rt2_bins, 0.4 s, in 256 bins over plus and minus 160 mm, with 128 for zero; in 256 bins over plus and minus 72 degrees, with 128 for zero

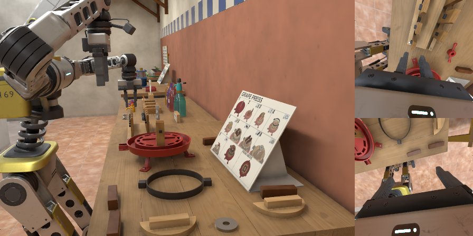R 260 -270 372, 0 0 -100, 0 -100 0, 110. L 321 315 197, 0 -1 -100, 100 6 0, 29. Base. Camera 349 -1135 445, 13 97 -22, 99 -14 -3

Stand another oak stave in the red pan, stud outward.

0 128 128 128 128 128 128 0 126 134 101 128 128 125 188 128 128 128
